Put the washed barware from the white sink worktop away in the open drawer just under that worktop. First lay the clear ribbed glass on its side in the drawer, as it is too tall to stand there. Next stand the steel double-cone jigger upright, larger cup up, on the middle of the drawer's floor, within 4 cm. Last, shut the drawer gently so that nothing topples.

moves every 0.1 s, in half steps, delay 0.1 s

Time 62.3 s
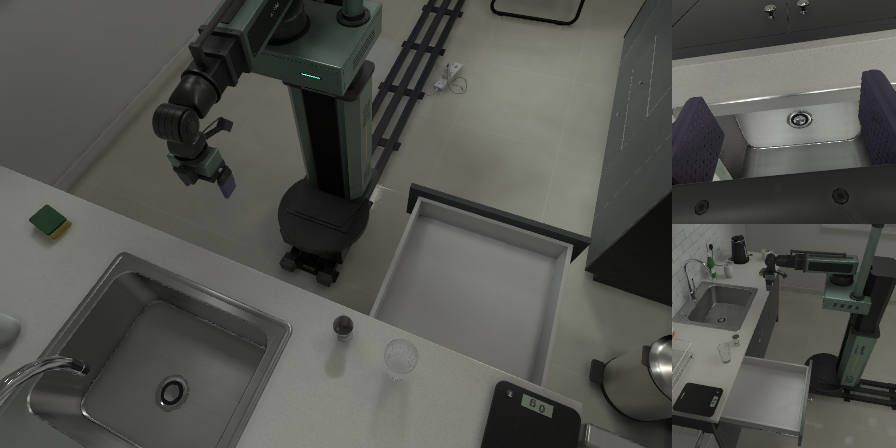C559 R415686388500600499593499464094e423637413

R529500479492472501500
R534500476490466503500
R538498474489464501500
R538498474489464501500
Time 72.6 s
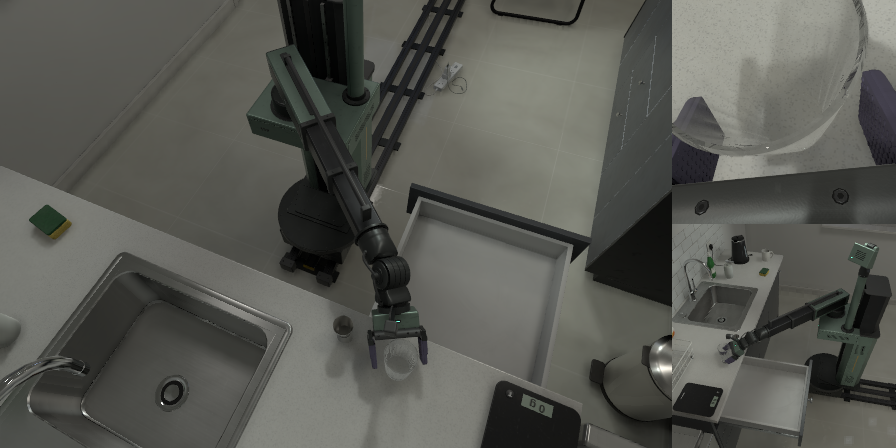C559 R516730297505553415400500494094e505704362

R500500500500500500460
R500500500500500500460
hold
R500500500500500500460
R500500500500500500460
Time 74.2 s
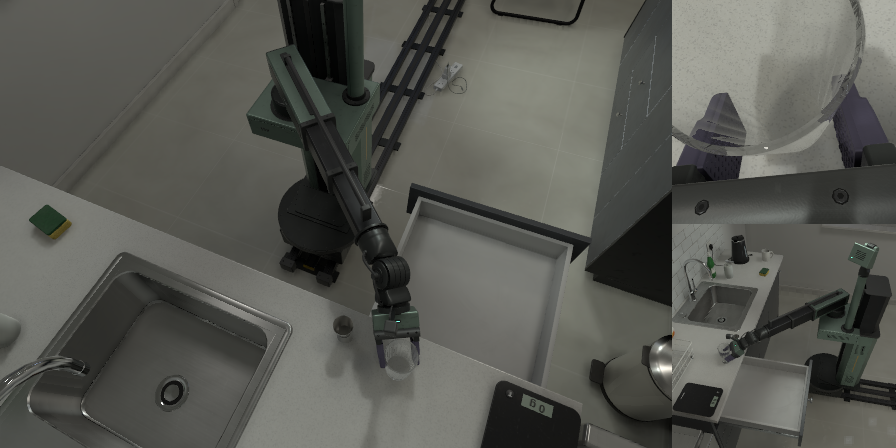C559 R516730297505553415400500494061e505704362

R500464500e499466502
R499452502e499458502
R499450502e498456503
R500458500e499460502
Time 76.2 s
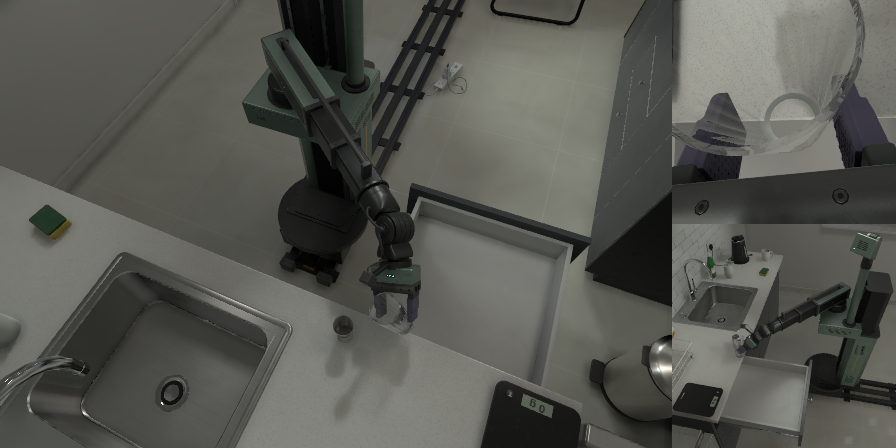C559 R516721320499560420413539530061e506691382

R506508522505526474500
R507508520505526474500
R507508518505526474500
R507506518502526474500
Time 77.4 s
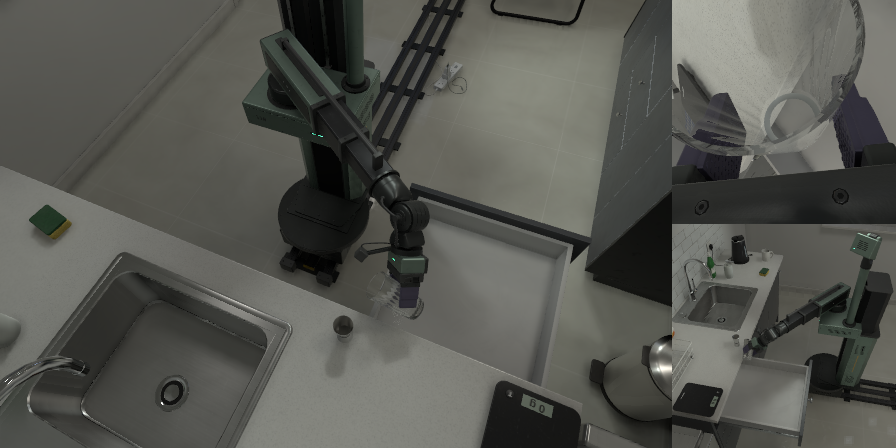C559 R521725331490570429482569570061e513691388

R509506512501528476500
R507506510503528477500
R507506510501530478500
R507506510500530477500
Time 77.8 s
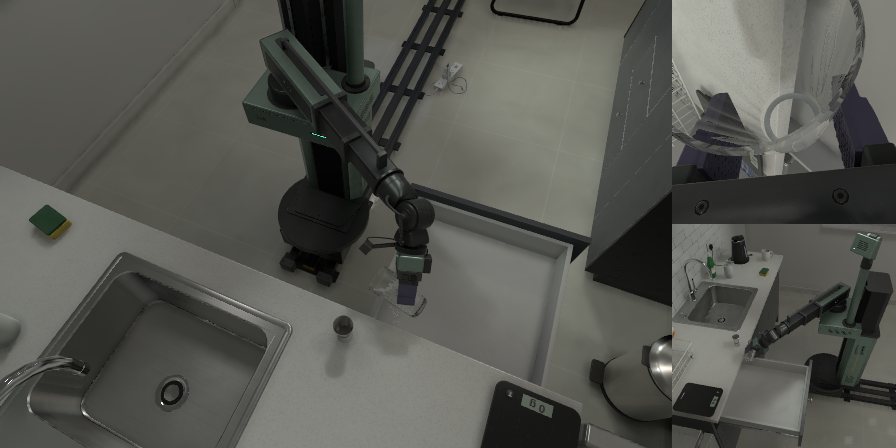C559 R522727333488573432510569572061e516691388

R507506510501530476500
R507506510503528477500
R508506509501528478500
R508506509500530477500
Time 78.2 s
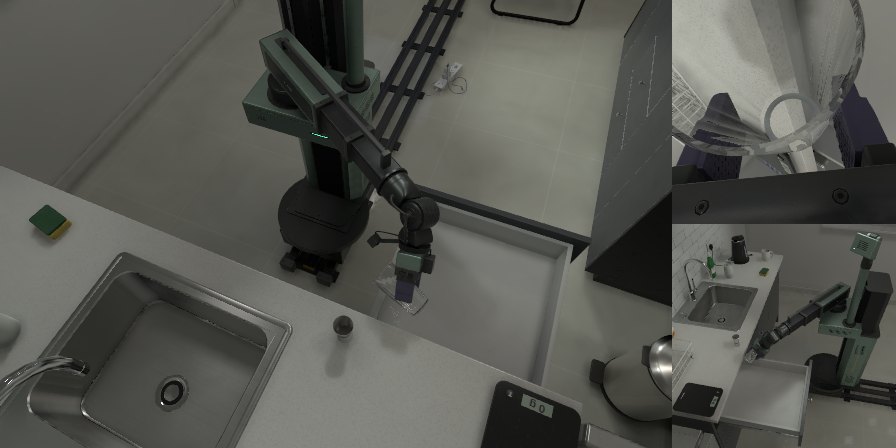C559 R524728336486576436538564567061e518691389

R508506509500530477500
R507506510500530480500
R507506510500532480500
R508506509501532478500
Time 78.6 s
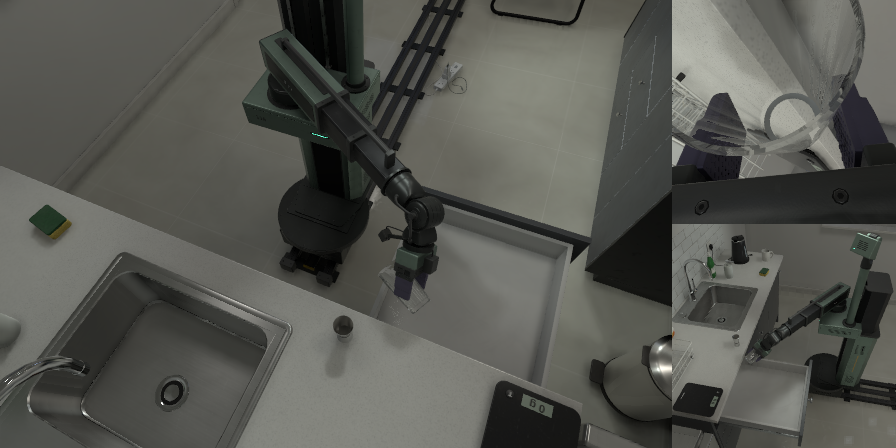C559 R526729338484578440563555555061e520691389

R508506509499530479500
R507504510499530479500
R507506510500532480500
R508506509500532480500
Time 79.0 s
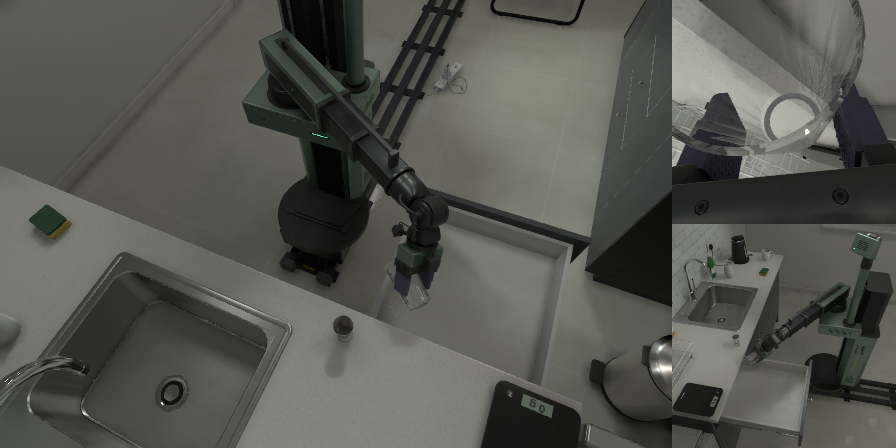C559 R528731340483581443582543536061e522691389

R510506510500532480500
R509504512499532482500
R507504510499532482500
R508504509499532482500
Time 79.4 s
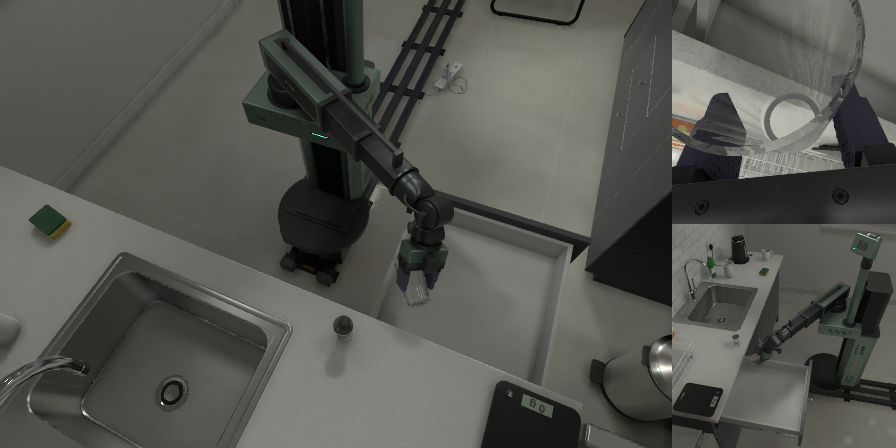C559 R530732342481583448594530514061e525691389

R508504509499532482500
R508504509499532482500
R507504510499532482500
R507504510499532482500
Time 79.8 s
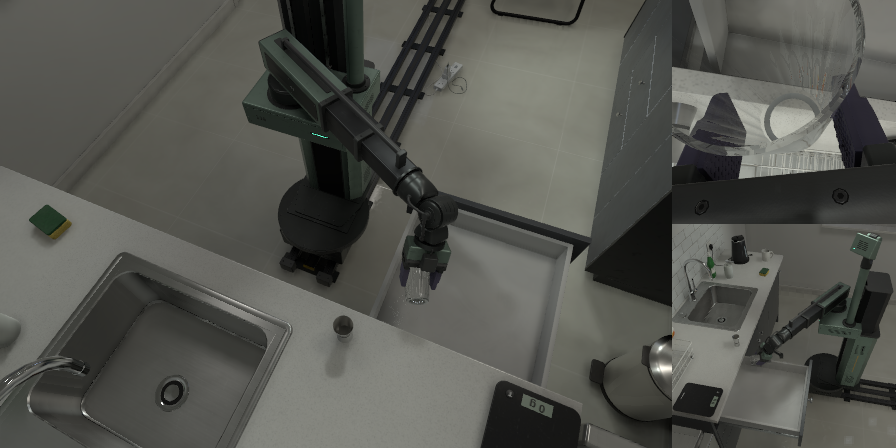C559 R531733344480585451598516489061e527691389

R508504509499532482500
R507504508499530484500
R507504508500526487500
R505502506499520492500
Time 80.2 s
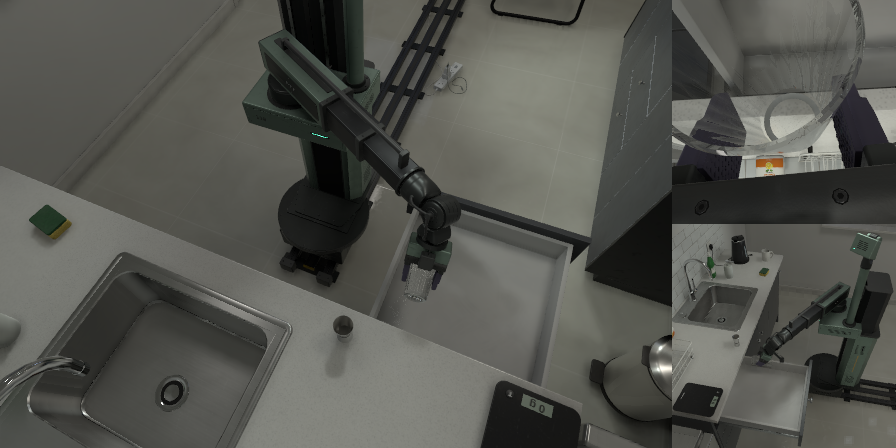C559 R533734346480587455594504466061e528691389

R504500505499512494500
R502500501498506496500
R500500500
hold
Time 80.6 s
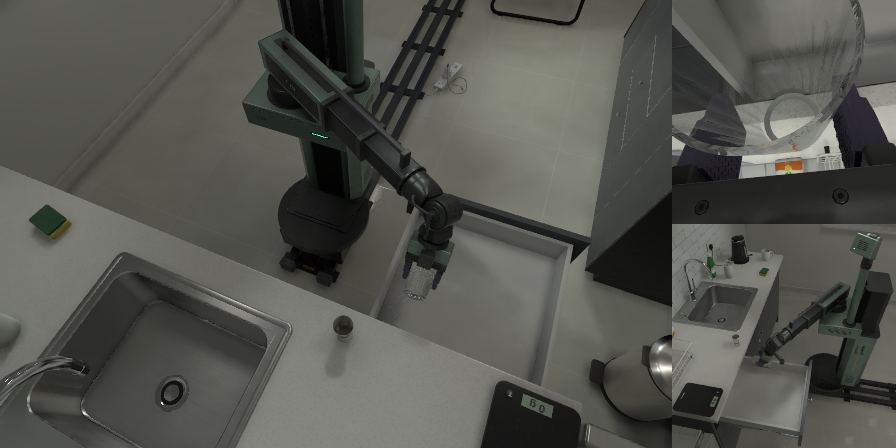C559 R533734347480588456591500458061e529691389

hold
R500504500
R500514500e500514500
R500526500e500526500
R500538500e501536498
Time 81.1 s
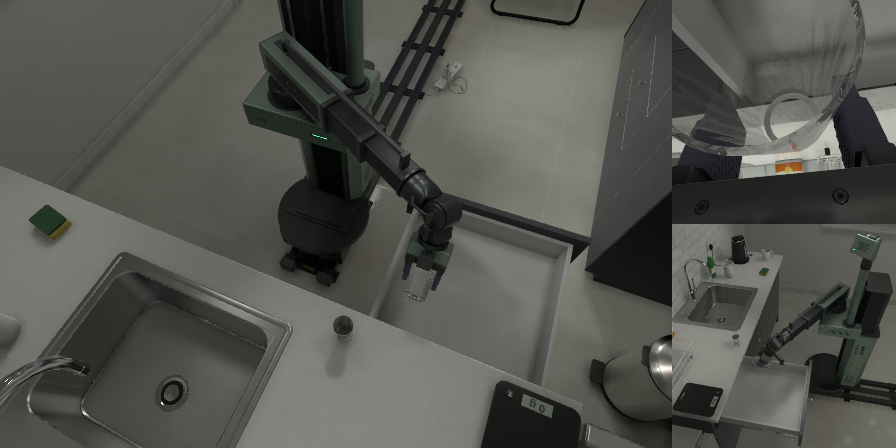C559 R533736347480588456591500458061e529693389

R500550500e500542497
R500556500e499544494
R502556501e499544494
R502554501e500544497
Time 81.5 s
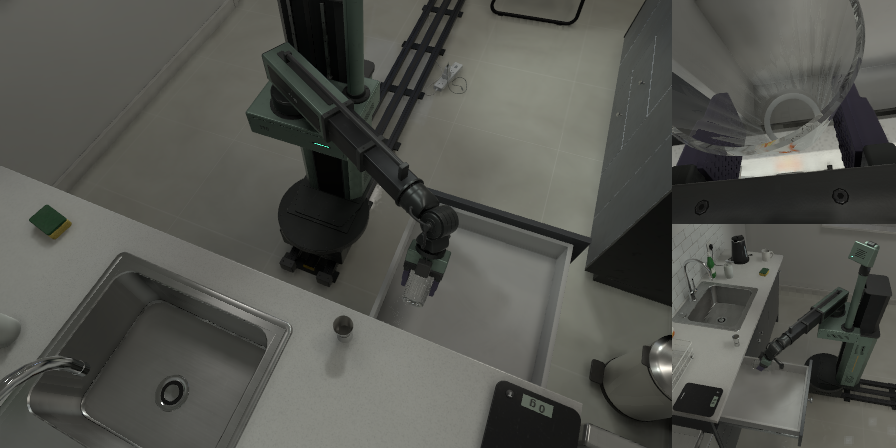C559 R533746346481588457591500458061e529702388

R500552500e500544500
R500552500e500544500
R499554502e500544497
R499552502e500544500
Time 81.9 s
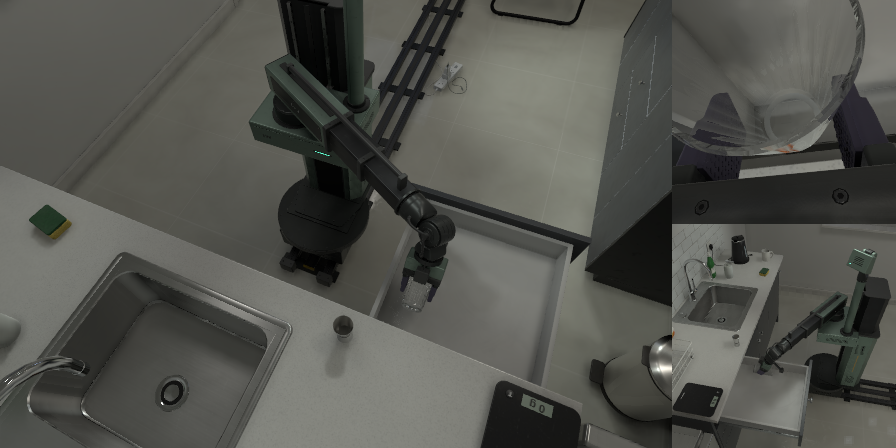C559 R534756347481588457591500458061e529712388

R500552500e501544498
R500550500e501544498
R500542500e503544502
R502528501e503530502
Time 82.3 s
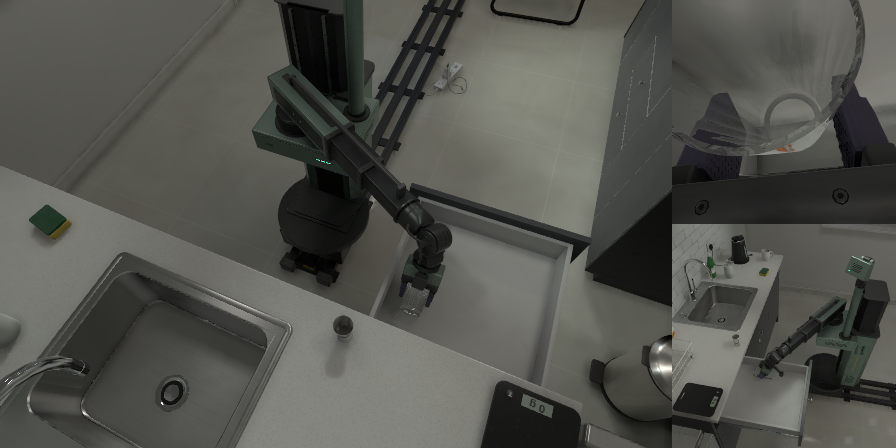C559 R533766347481588457591500458061e529722388

R502510501
hold
hold
hold
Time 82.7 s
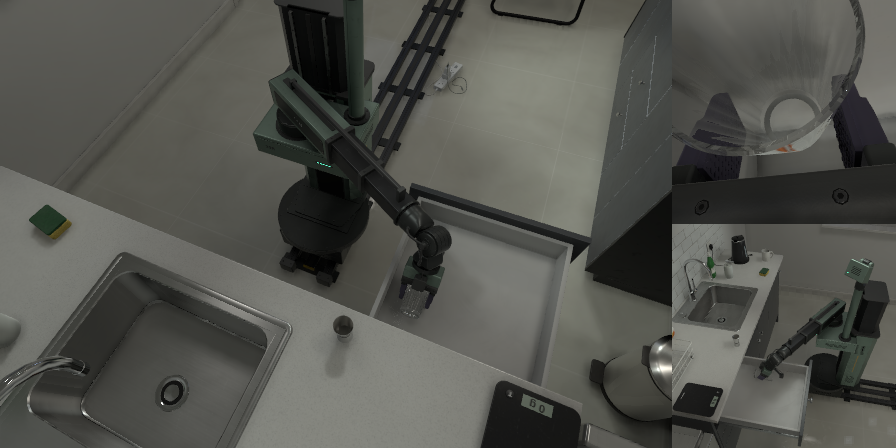C559 R534768347480588456591500458061e529726389

R500500500500500500519
R500502500
hold
hold
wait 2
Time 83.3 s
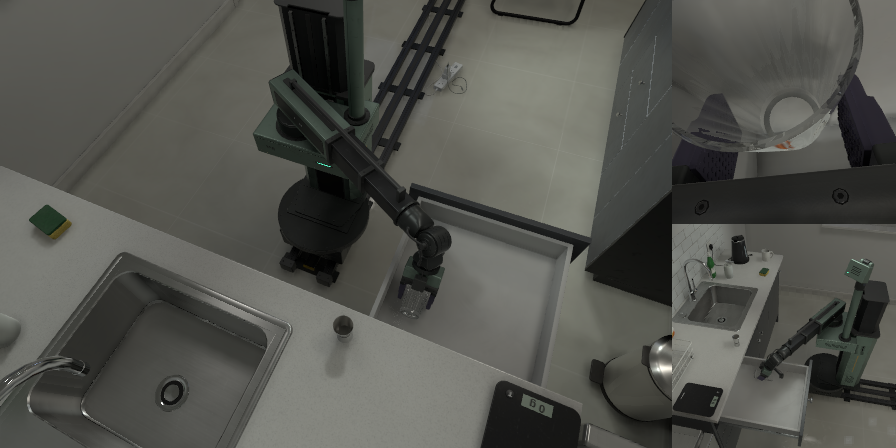C559 R533769347480588456591500458074e529726389

hold
hold
hold
R500498500
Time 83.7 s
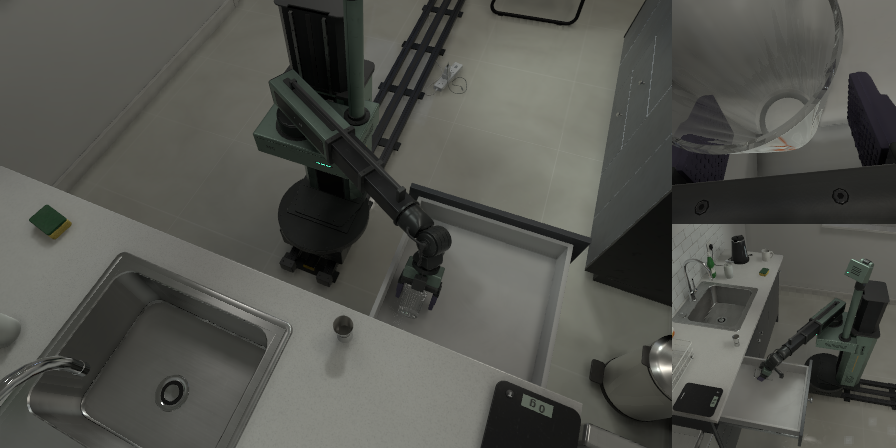C559 R534769347480588456591500458080e529726389

R500492500e500492497
R500480500e500480497
R500466500e501466498
R500454500e500458500
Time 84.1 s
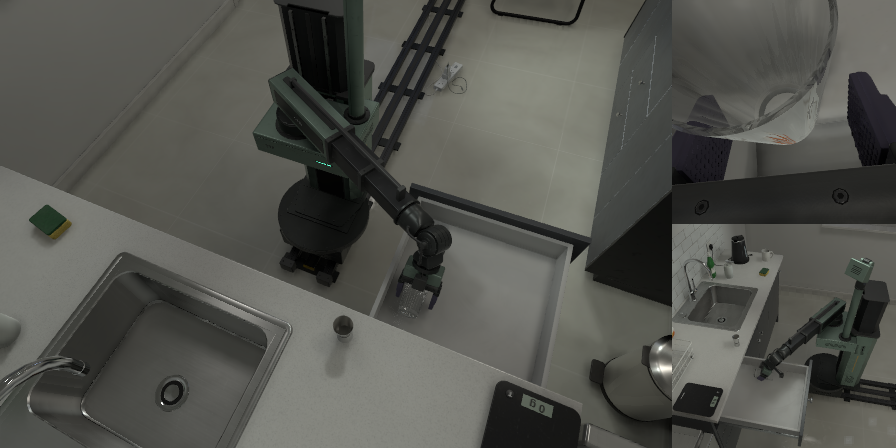C559 R534767347480588456591500458080e529724389

R500446500e502456504
R500444500e502456504
R500444500e500456503
R500448500e500456500
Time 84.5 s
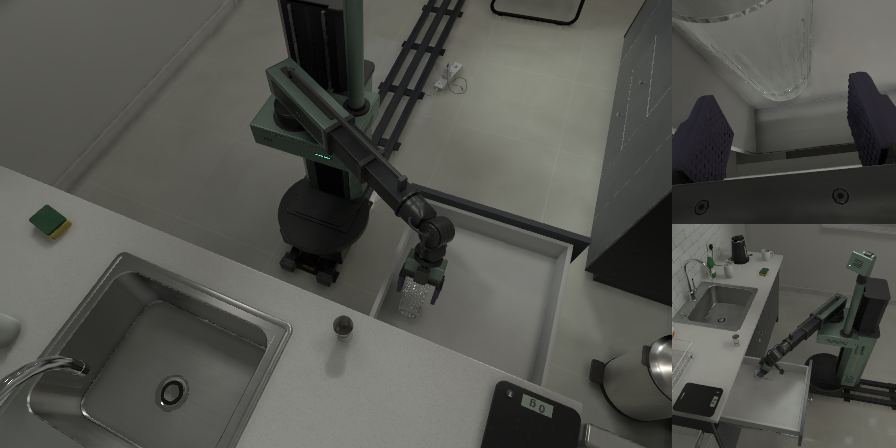C559 R534757347480587455591500458080e529714389

R500448500e500456500
R498446499e500456500
R498448499e500456500
R500448500e500456500
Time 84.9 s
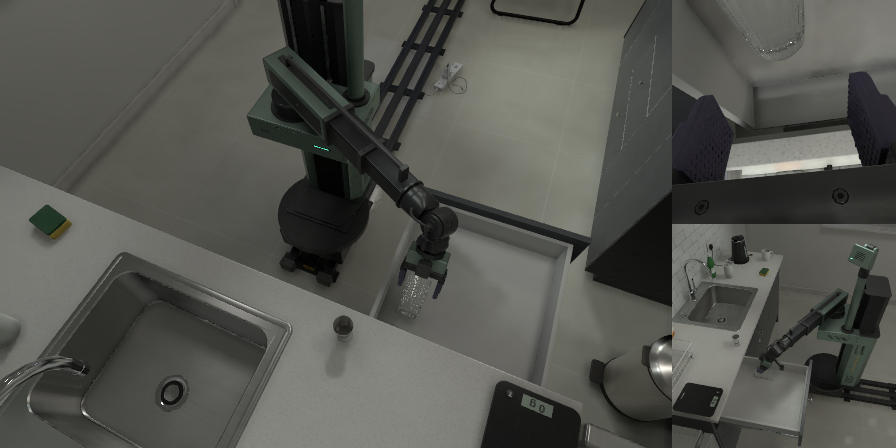C559 R533746347480587455591500458080e529704389

R500448500e500456500
R500452500e501456498
R500462500e499460494
R500478500e498476496
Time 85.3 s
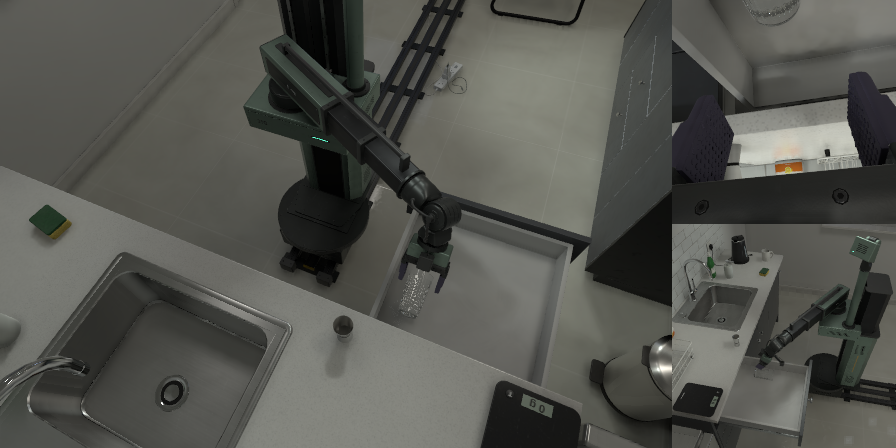C559 R533737347480587455591500458080e529694389

hold
hold
R484500498499496502500
R464498495496490502500
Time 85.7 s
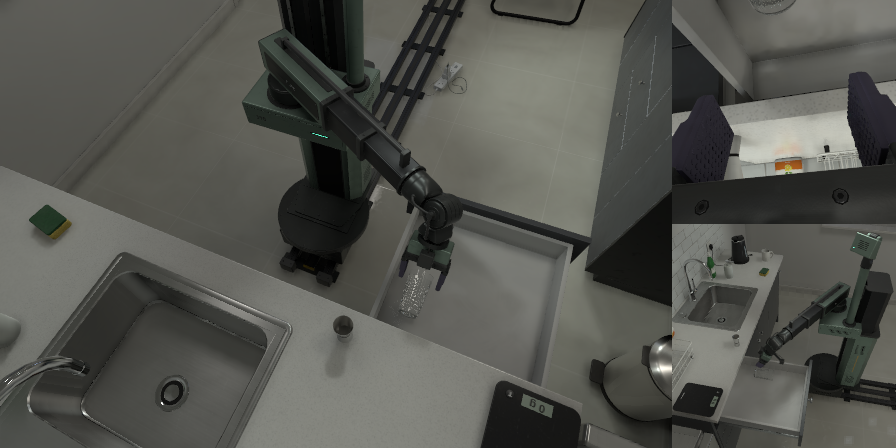C559 R533734347480588456591500458080e529691389

R442494493493484502500
R423492492490480503500
R410488489490474503500
R401488485489472504500
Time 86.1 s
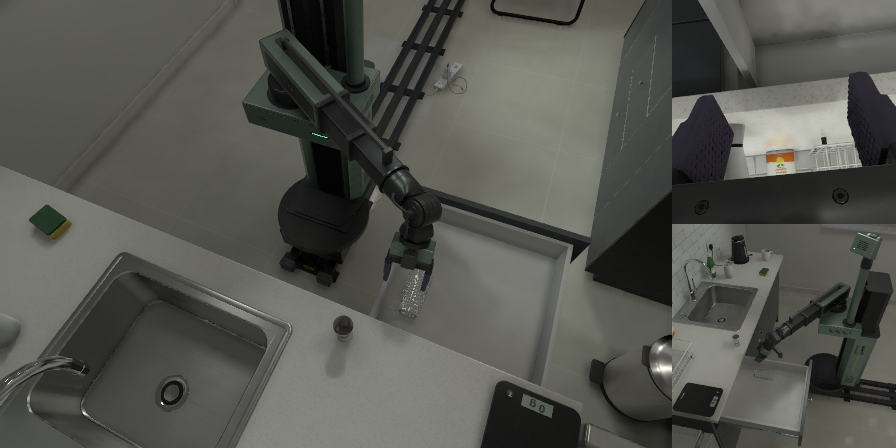C559 R521733345484585450595500469080e517691391

R399488481488472503500
R403490476489472501500
R416494468494476501500
R432496463497480500500
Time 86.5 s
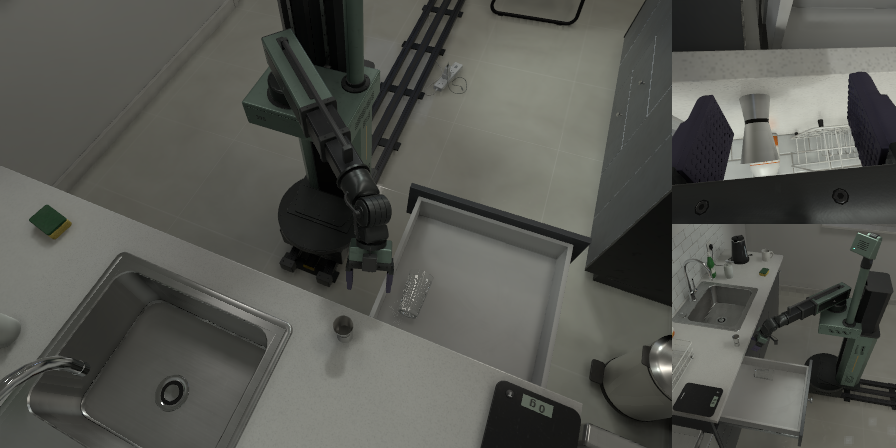C559 R500730341495581441600500490080e494691393

R452498468497486500500
R469498478499492502500
R486500489
R495500496
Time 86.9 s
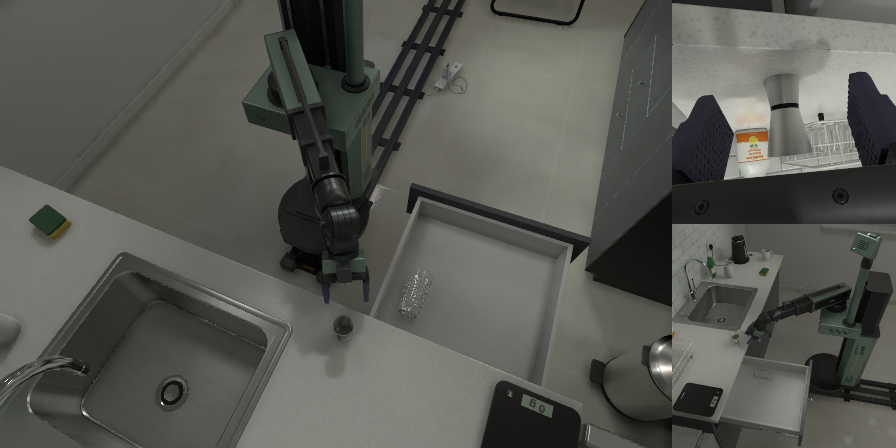C559 R488730334501580440600500502080e482691388

hold
hold
R501500483
R500500464
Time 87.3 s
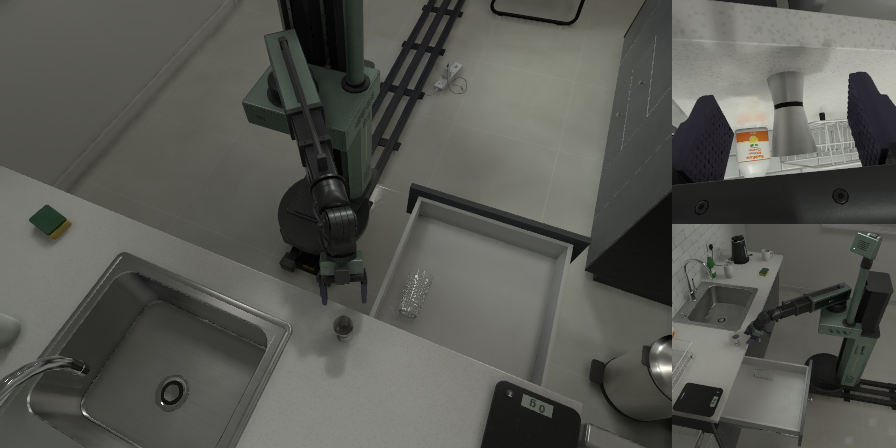C559 R488730333501580440600500502080e481691388

R500500447
R500500437
R500500437
R500500447
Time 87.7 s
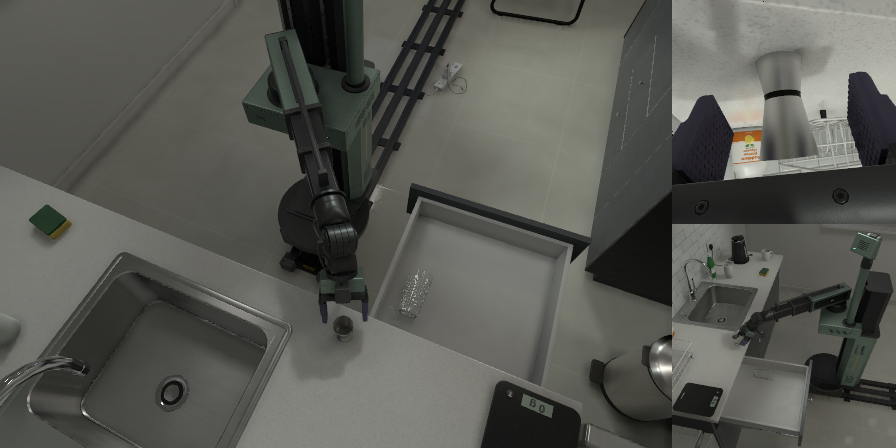C559 R488730321501580440600500502080e482691377

R499500462
R501500473
R501500486
hold
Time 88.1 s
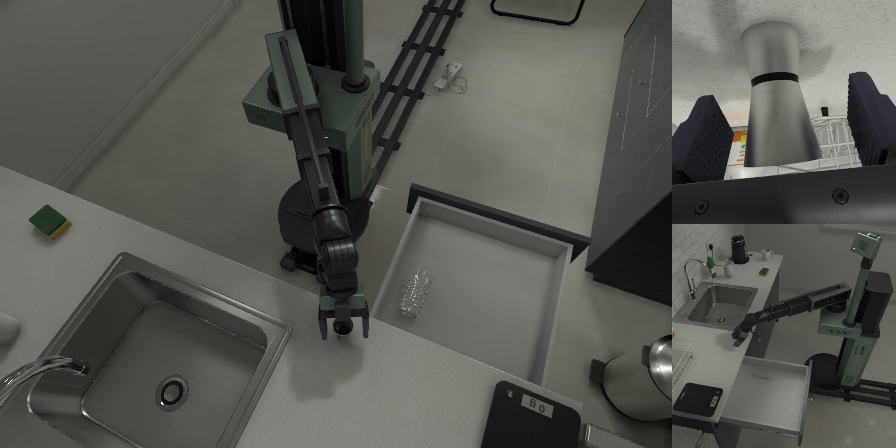C559 R488730313501580440600500502080e482691368

R500500500500500500460
R500500500500500500460
R500500500500500500460
R500500503500500500460
R502500501500500500460
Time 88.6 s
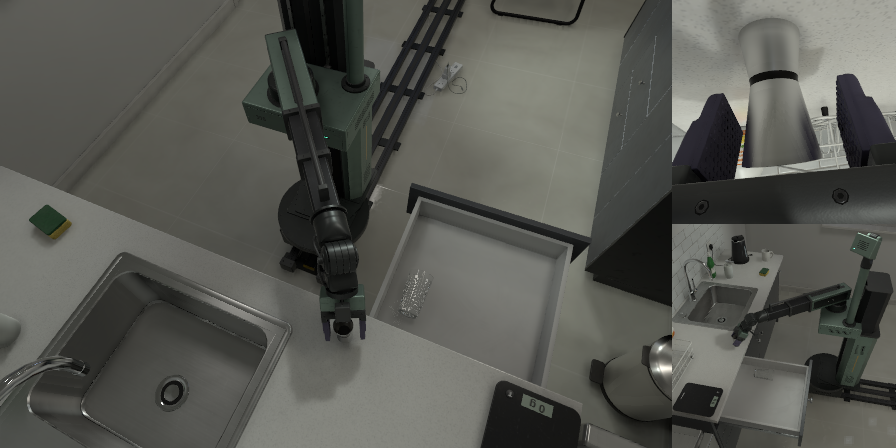C559 R488730313501580440600500502059e482691367

R500500500500500500460
R500500500500500500490
R500500500500500500490
R500500500500500500490
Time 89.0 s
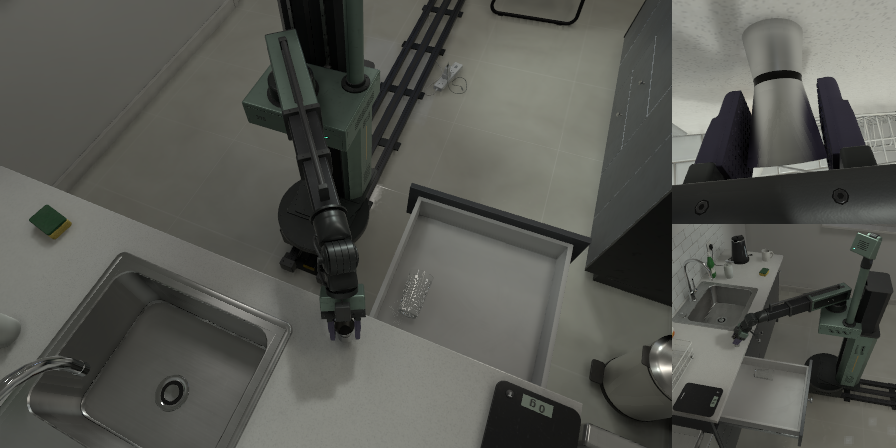C559 R488730313501580440600500502043e482691367

hold
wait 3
R500494500
R500482500e500482500
R500466500e500468500
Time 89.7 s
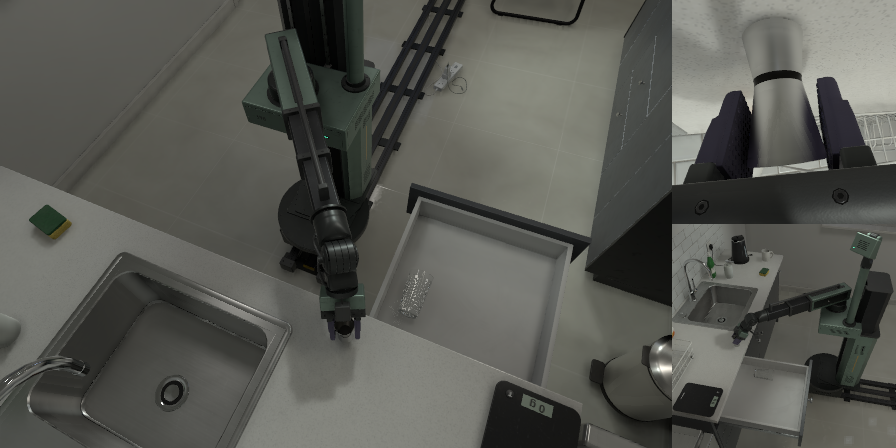C559 R488729313501580440600500502043e482691367

R500458500e500460500
R500464500e500464500
R500478500e500480500
hold
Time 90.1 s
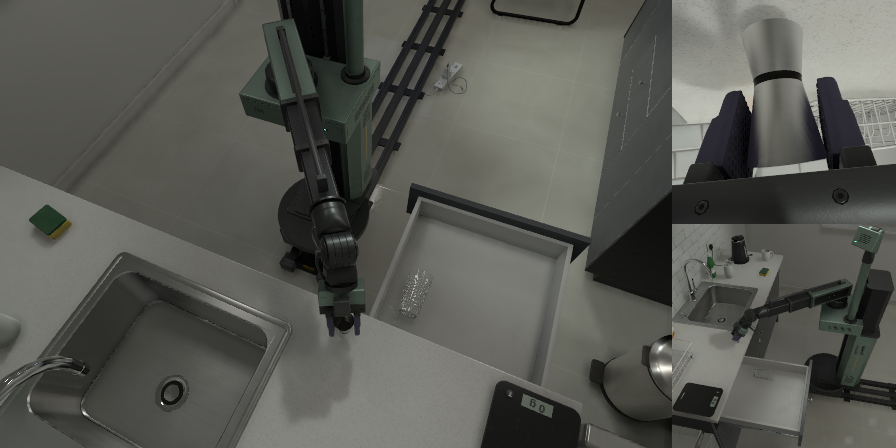C559 R488721313501580440600500502043e482683367

hold
R500502503
R504502518
R512500534
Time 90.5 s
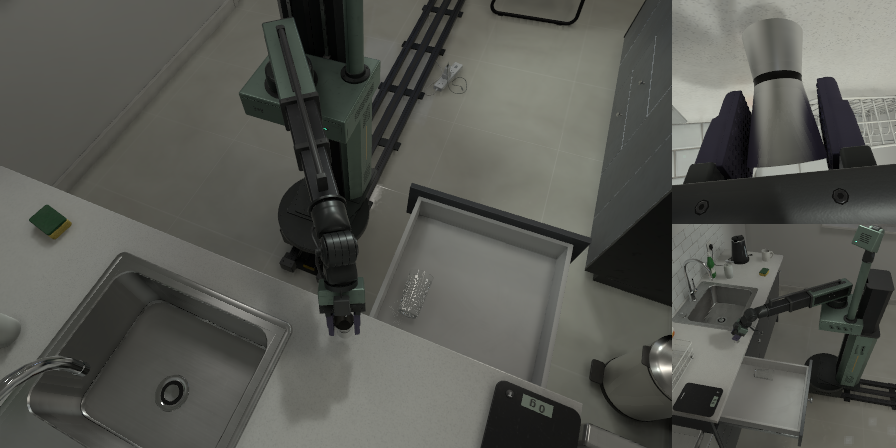C559 R488721314501580440600500502043e482682368

R529500550
R551500559500498500500
R577500551
R595500537
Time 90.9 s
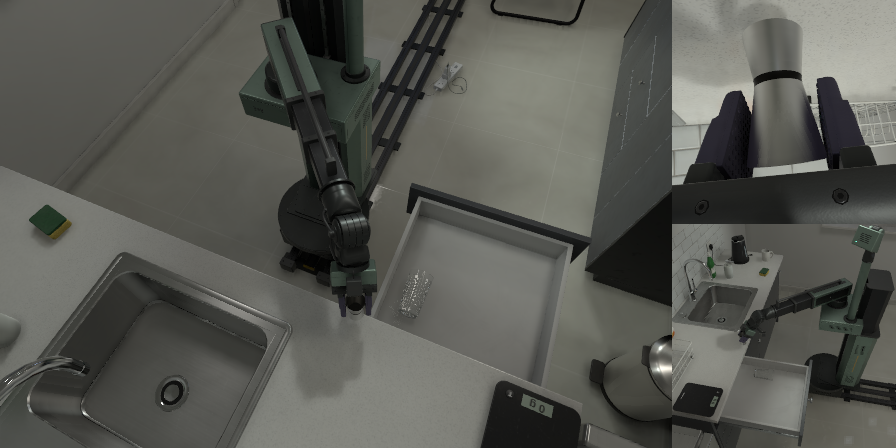C559 R496721325501580440600500503043e487682377

R604502529
R606500526501498498500
R607500522
R607500519500498500500
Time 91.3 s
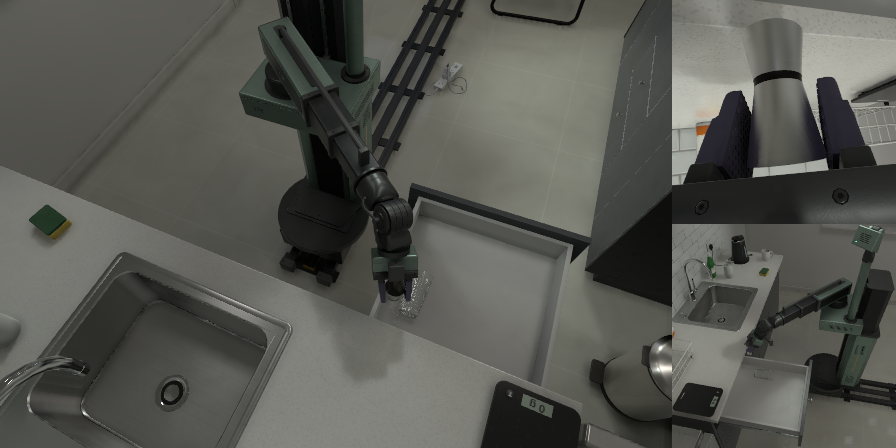C559 R519721332502580440600500503043e505682383

R608500517500498500500
R608500517
R608500517
R605500518500498500500
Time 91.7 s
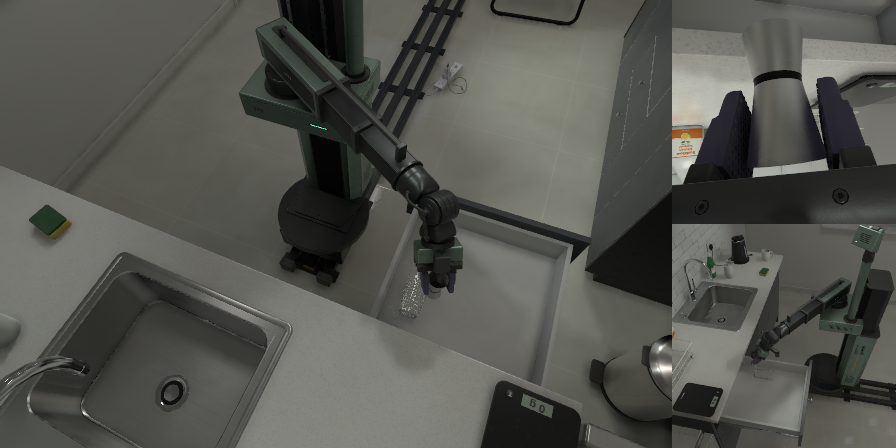C559 R543721335502580440600500504043e526682386

R596500516
R584500512
R561500509500498497500
R541500506
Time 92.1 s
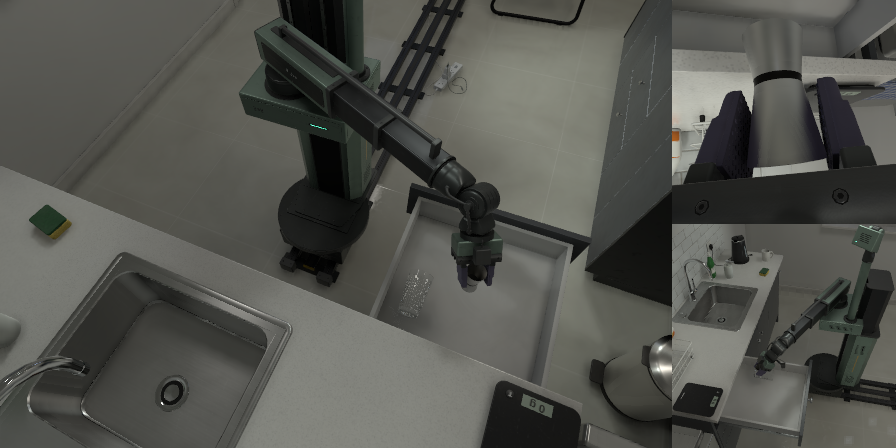C559 R563721339502580440600500504043e544682387

R519500505500498500500
hold
hold
R500500500
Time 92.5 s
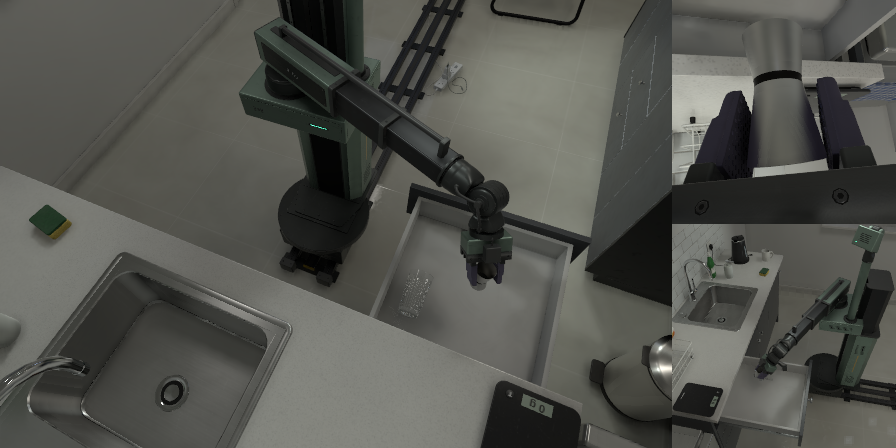C559 R567721339503580440600500506043e549682388

hold
R500504500
R498512499e498512499
R498522499e500522500
R500534500e500534500
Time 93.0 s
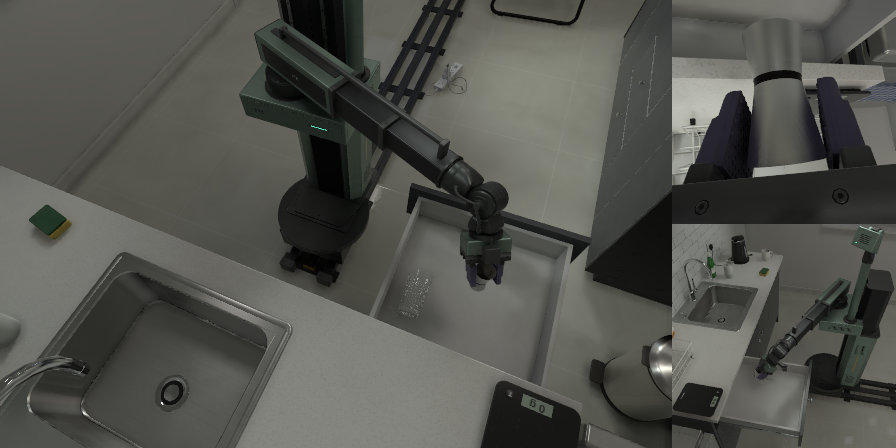C559 R567723339503580440600500506043e549683388

R500544500e501540498
R500554500e501544496
R500556500e501544496
R500554500e501544496
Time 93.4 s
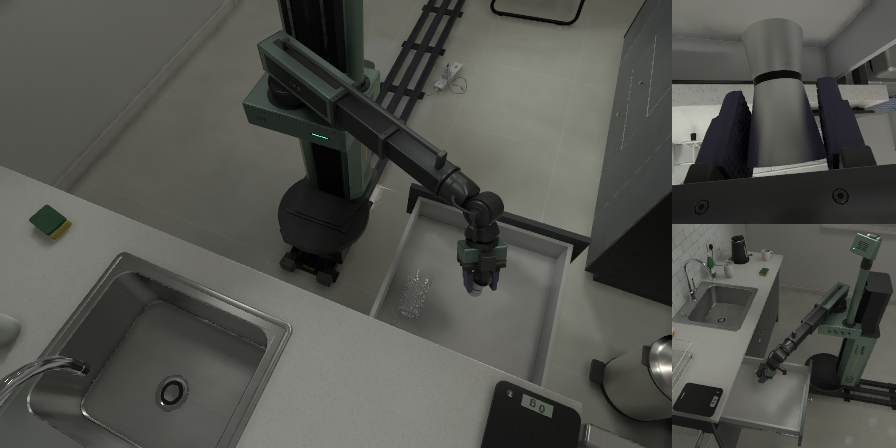C559 R567732339503580441600500506043e549692388

R500554500e500544497
R500552500e500544500
R500550500e500544500
R500552500e500544500
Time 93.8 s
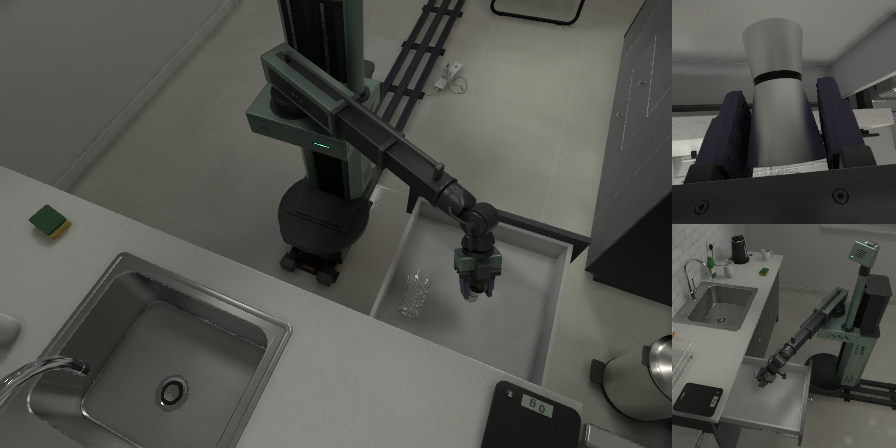C559 R567743339503581441600500506043e549702387

R500552500e500544500
R500552500e500544500
R500550500e500544500
R500552500e500544500
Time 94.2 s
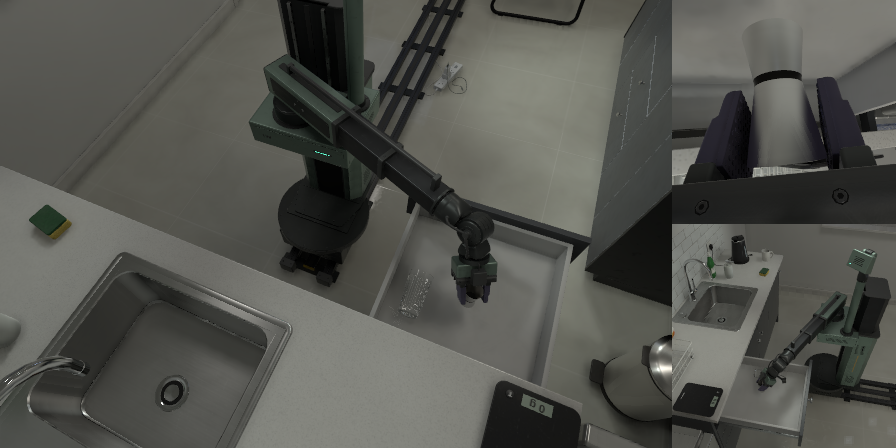C559 R567753339503581441600500506043e549712387

R500552500e500544500
R500550500e500544500
R500544500e499544504
R500532500e499536504
